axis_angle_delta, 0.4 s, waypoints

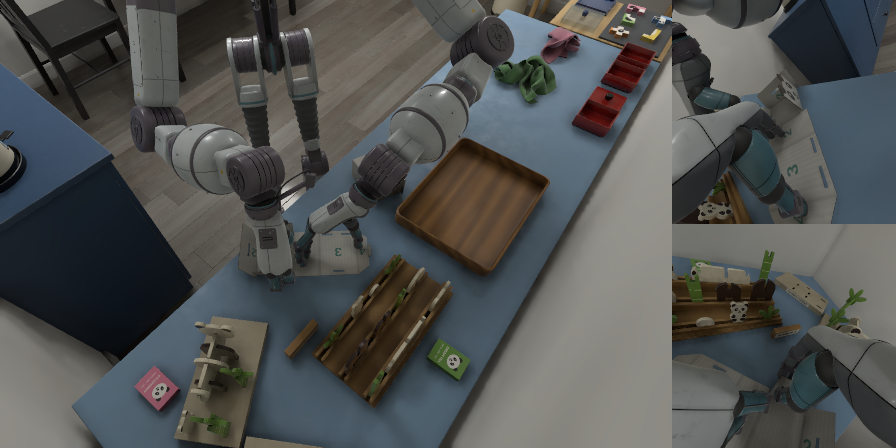R 686 -77 857, -15 10 -98, 97 -20 -17, 14, tips 22 41 153, 30 75 155, 6 75 154. L 642 35 821, 24 -2 -97, -2 100 -2, 115, tips 24 10 152, 30 -121 156, 6 -130 154. Base. Camera 1099 -62 1631, -54 13 -83, 23 97 0

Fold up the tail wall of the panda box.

right position: -4.6 0.0 0.6; rotation: -0.94 0.34 0.05 1.7; gripper: 1.3; thumb: 0.0 -0.1 0.0; index: 0.0 0.0 0.0; middle: 0.0 0.0 0.0
left position: 0.0 0.1 -0.8; rotation: 0.97 0.04 0.24 0.3; gripper: 11.5; thumb: 0.1 -0.1 0.0; index: 0.1 0.0 0.0; middle: 0.0 0.0 0.0
base: 0.0 0.0 0.0
